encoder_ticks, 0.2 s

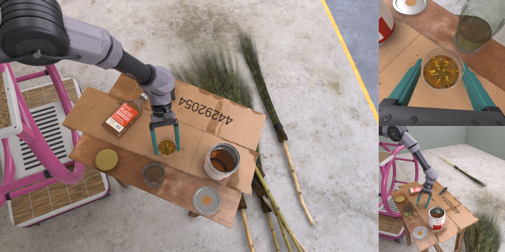R joints -84 79 3 68 -80 68 -58, 443 550 753, 70 -13 -71, -17 -98 0, 68. Camera 694 437 1624, -32 24 -92, 39 92 10
1095,2952,2083,2822,1140,2818,1390,68

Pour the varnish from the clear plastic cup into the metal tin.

1093,2953,2081,2823,1138,2817,1396,65
